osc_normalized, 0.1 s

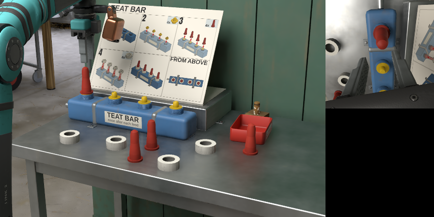R 684 228 206, 0 0 -100, 96 28 0, 38. Camera -518 -839 583, 79 52 -32, 55 -84 -1

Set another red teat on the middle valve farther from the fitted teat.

[-0.037, -0.132, -0.020, 0.001, -0.002, -0.023, 0.31]
